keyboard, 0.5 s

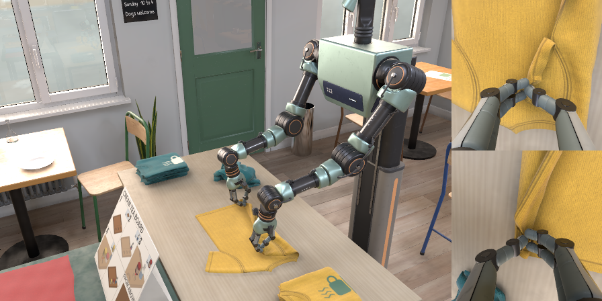R 40 1007 1563, 26 97 0, -79 22 -57, 0, tips 0 -7 143, 12 5 144, -12 6 144. L 96 1005 1253, -12 98 14, 91 5 42, 0, tips 0 4 143, 12 -4 145, -12 -7 146. Base. Camera 1035, -2 43 90, 100 4 0

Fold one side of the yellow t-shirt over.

R> d7 r2 w8 L> d13 r3 w6
